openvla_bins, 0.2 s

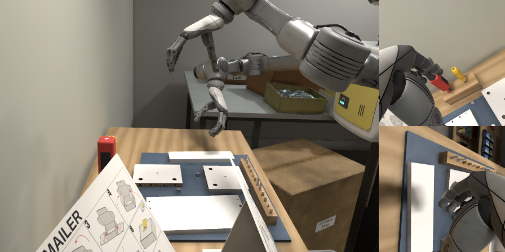R 62 0 1340, -61 79 11, 66 58 -48, 74, tips 11 6 134, 25 96 135, 6 96 135, -11 97 131. L 12 -165 968, -5 94 35, 99 1 13, 104, tips 9 10 133, 25 -112 135, 6 -113 135, -11 -113 131. Base. Camera 590, 6 -94 -35

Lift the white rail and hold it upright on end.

128 136 125 123 155 117 184 128 128 128 128 128 128 128 128 128 128 128 128 128 128 128 128 128 128 255 128 128 128 128 128 128 128 128 128 128 128 128 128 128 128
